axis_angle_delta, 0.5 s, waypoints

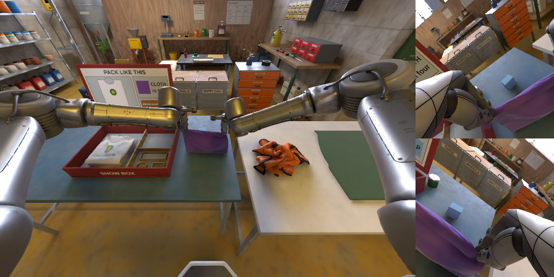R 719 -91 169, 0 1 -100, 100 0 0, 0, tips 17 43 135, 26 54 136, 7 53 135, -11 51 132. L 704 118 216, 1 0 -100, -100 0 -1, 0, tips 18 -47 134, 26 -53 135, 8 -53 137, -12 -51 132. Base. Head 0 42. Camera 141 0 649, 74 0 -67, 0 -100 0

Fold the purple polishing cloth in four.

right position: -3.7 0.0 -3.7; rotation: -0.18 0.94 0.29 0.2; thumb: 0.5 4.0 -2.1; index: -0.7 -2.4 -1.2; middle: -0.2 -1.2 -0.7
left position: -4.7 0.1 -4.8; rotation: 0.43 0.88 -0.21 0.3; gripper: 0.1; thumb: 0.5 -3.6 -2.0; index: -0.8 2.2 -1.1; middle: -0.3 1.4 -0.8
base: 0.0 0.0 0.0
